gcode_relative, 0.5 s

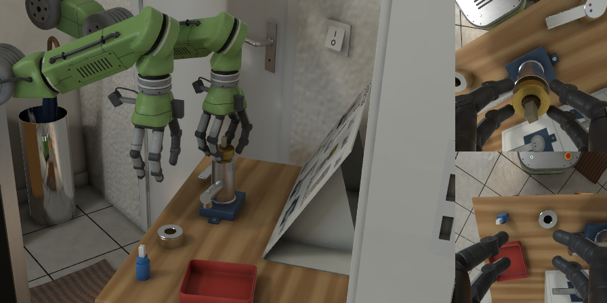R 448 -139 201, 0 0 -100, 0 100 0, 52, tips 18 -34 146, 18 34 147, -18 34 147, -18 -34 147. L 513 75 148, 0 0 -100, 48 88 0, 40, tips 19 28 147, 18 -28 147, -18 -28 147, -18 28 146. Camera 890 -1191 777, -25 87 -43, 96 29 2

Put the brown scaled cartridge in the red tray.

T2 G91 G1 X0.3 Y-0.2 Z0.0 A-0.2 B0.1 C-51.5 S40.2
